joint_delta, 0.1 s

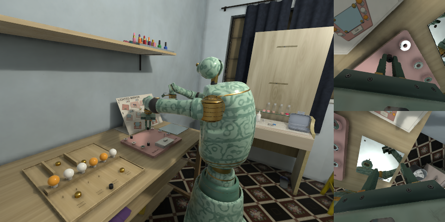R joints 75 60 -51 117 137 -140 85, 460 -308 144, 0 -1 -100, 34 -94 1, 61. L joints 98 -7 -96 53 119 -99 24, 569 -62 53, 1 0 -100, -92 -39 -1, 16. Torso joints 232. Base. Camera 66 972 500, 31 -91 -26, -94 -34 5

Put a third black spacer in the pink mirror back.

R500499500498500500499500 L496489501479501498491494 B500500500
